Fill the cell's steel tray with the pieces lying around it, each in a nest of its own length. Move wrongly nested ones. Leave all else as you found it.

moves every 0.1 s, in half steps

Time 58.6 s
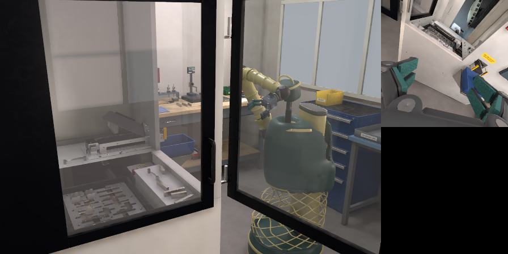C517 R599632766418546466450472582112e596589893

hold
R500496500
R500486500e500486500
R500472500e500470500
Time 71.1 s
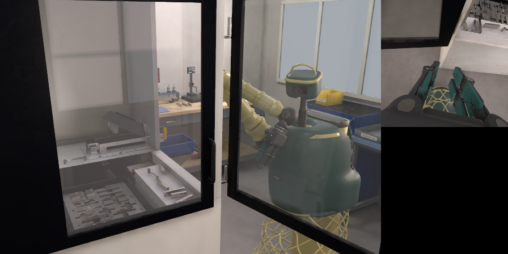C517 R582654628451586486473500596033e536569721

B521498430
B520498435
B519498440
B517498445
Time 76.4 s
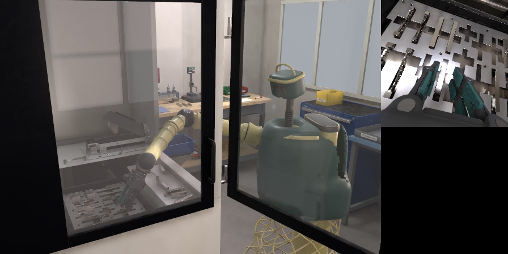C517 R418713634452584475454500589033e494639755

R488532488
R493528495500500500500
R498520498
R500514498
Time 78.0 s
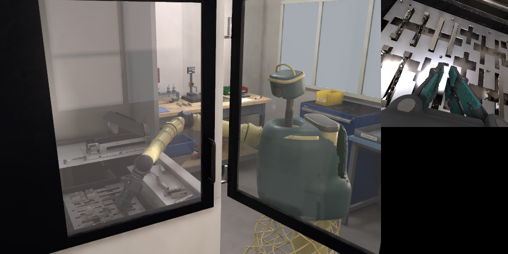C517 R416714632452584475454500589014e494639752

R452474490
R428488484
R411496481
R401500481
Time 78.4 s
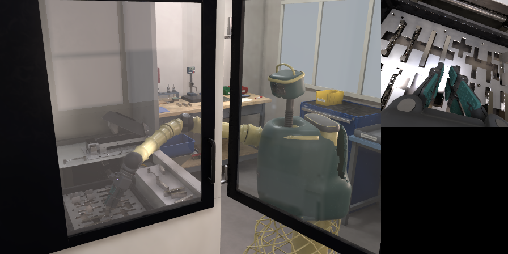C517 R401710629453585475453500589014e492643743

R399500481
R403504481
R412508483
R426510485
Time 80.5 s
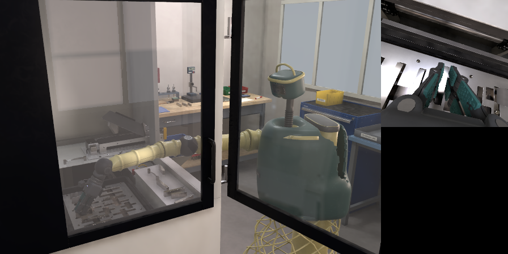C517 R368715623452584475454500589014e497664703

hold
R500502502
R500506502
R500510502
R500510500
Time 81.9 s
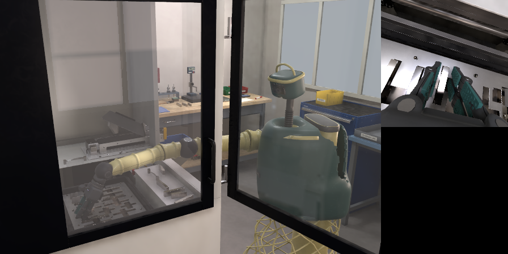C517 R368721623452584475454500589027e496666703

hold
R502484502
R503466504
R511452518
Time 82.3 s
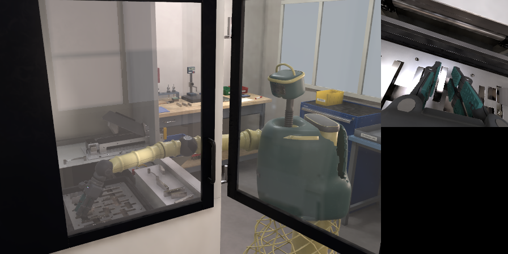C517 R369716624452584475454500589027e496664705

R522450535500500500506
R535456559
R548466575
R555482584
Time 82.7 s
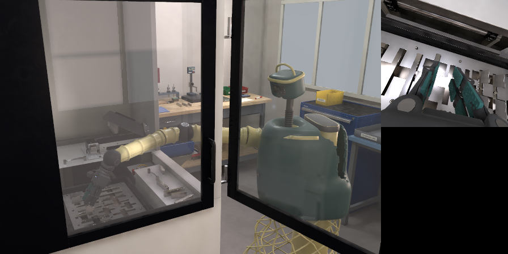C517 R377708637451584475454499589033e492653730

R558494587
R556506588
R553508584
R550512578
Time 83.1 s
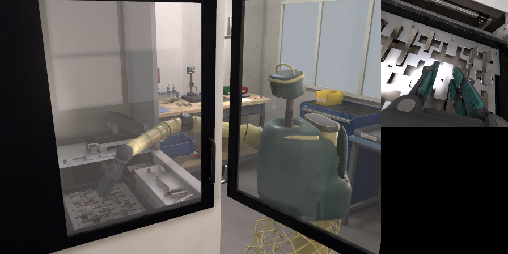C517 R388708653451584475454499589033e493645758

R545510569
R539510558
R531508547
R522506533
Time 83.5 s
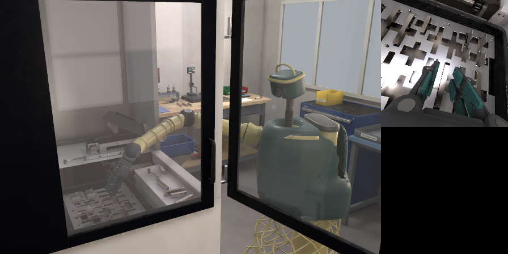C517 R397710667452584475454500589033e496643775

R514504522e507506529
R508502511
hold
hold
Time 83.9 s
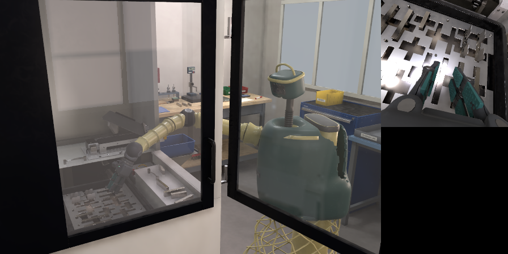C517 R398711669452584475454500589033e497643778

hold
hold
R495514497
R493530493
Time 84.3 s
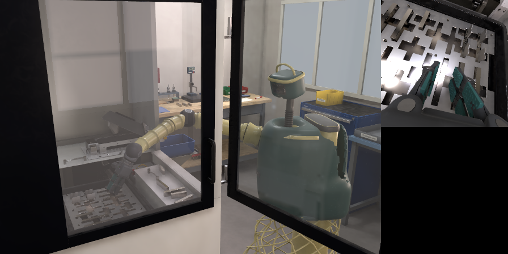C517 R398713669452584475454500589033e497644778

R493538493500500498500
R493536497
R496526499
R500518498
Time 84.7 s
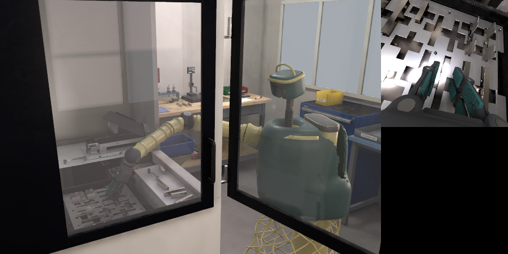C517 R396720668453585475454501589033e496648776

R502508498
hold
hold
R500500500500500500467
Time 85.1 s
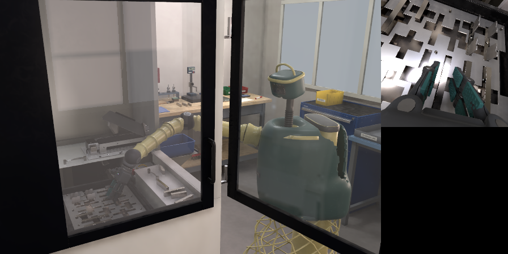C517 R396720668453585475454501589033e496648776

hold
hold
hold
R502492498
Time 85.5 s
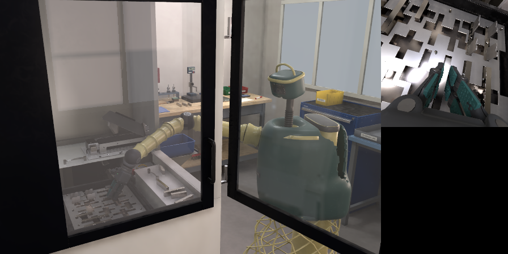C517 R396720668453585475454501589014e496648776

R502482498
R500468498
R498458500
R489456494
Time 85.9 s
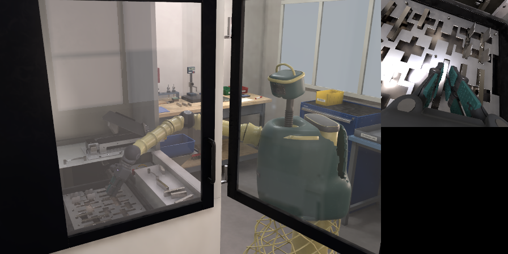C517 R396713668453584475454501589015e496646776

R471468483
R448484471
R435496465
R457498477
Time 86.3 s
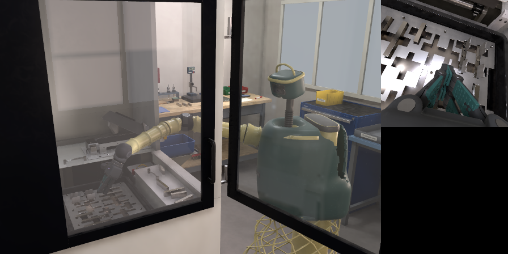C517 R386710662454585475454501589000e493647765

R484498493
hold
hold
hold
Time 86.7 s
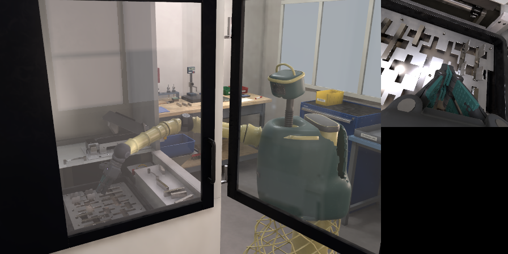C517 R384710662453585475454501589000e493647763

R516500507500500500533
R531498517
R545500525
R549502526
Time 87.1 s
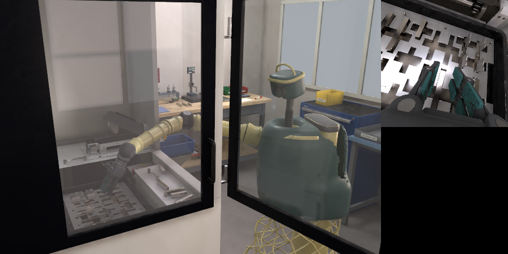C517 R390710665453585475454501589033e495645770

R542500521500500500500
R529500515
R518502509500500500500
R513500504
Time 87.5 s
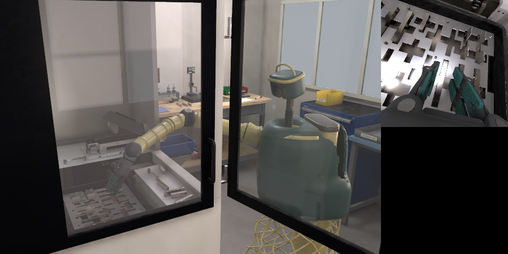C517 R397711668452584475454500589033e497643777

R507498503
hold
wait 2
R502500500
R500502500
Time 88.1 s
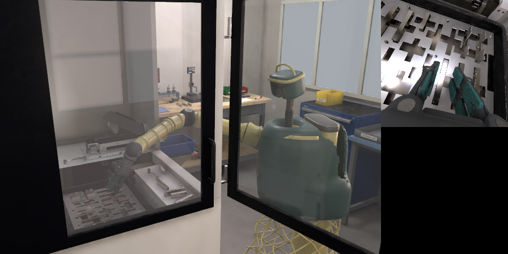C517 R398710669452584475454500589033e497643778

R495514497
R491528494500500498500
R489536494
R491536495
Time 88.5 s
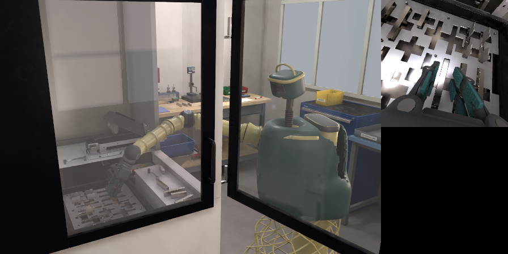C517 R396716668453585475454501589033e496646776

R497528496
R502518498
hold
hold
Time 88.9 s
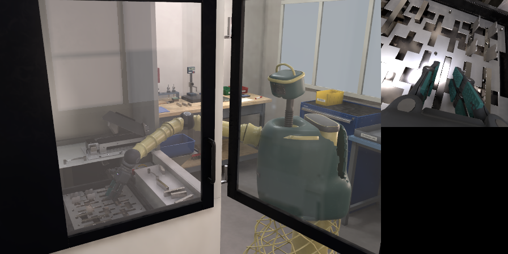C517 R396720668453585475454501589033e495648775

hold
R500500500500500500467
hold
hold
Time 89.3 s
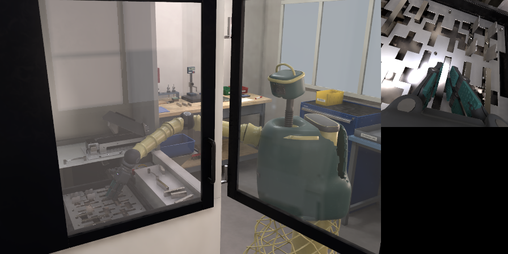C517 R396720668453585475454501589013e495648775

hold
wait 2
R500494498
R500482498
R500468498
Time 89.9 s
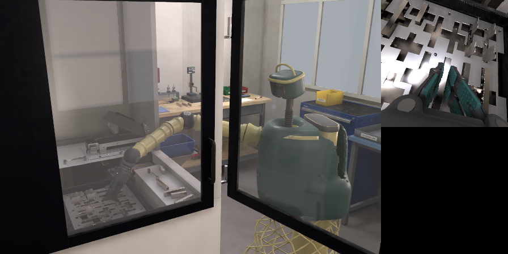C517 R396718667453585475454501589014e496647775

R500456500
R489458494
R471468483
R450482472
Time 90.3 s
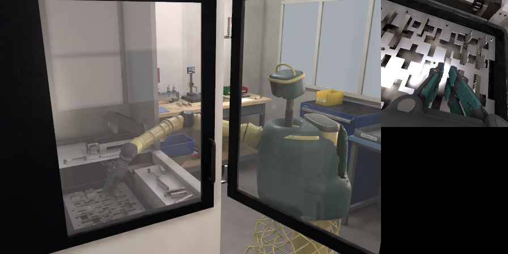C517 R391710665453585475454501589014e495644772

R431492465
R426498460
R428504460500500502500
R437510466
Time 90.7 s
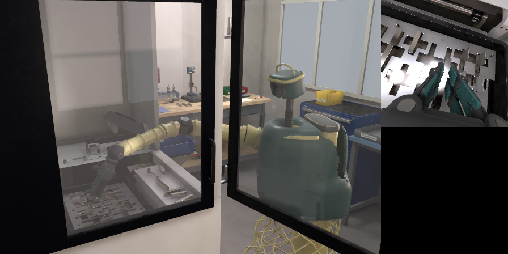C517 R376711657454585475453501588013e492650754

R444510471
R457510477
R469510483
R480510489
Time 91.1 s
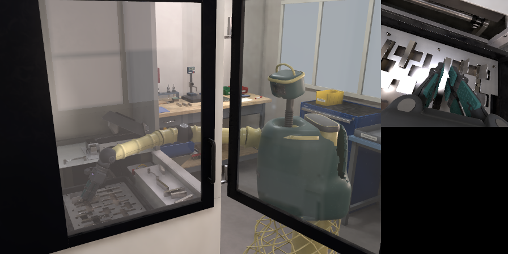C517 R367714653454585475454501589013e491657739

R489508496
R497504496
R500500500
hold
hold
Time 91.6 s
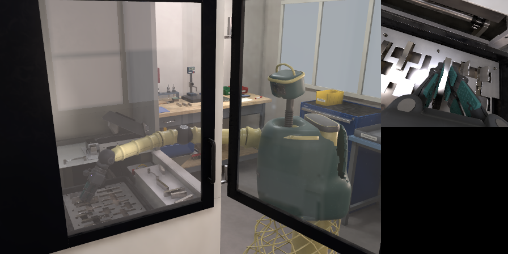C517 R366715652453585475454501589014e491658737

hold
R500500500
R498502500
R498506500
R500508500
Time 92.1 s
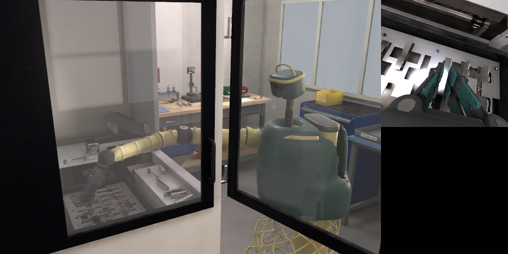C517 R366716652453585475454501589014e491659736

R502510500
R502510500
R502510500
R500508500
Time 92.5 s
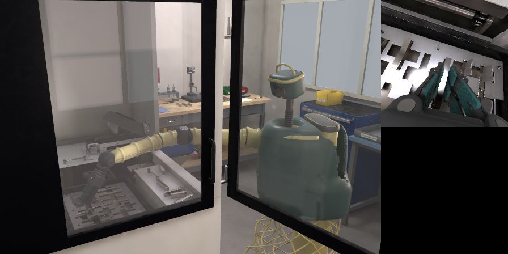C517 R366718652453585475454501589014e490660736

R500508500
R502508498500500500513
R502506498
hold
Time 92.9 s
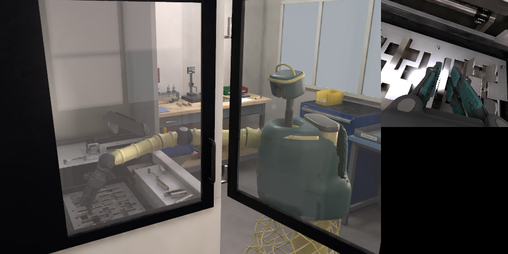C517 R366720652453585475454501589026e490661736

hold
hold
hold
R500484502
R504468501500502500500
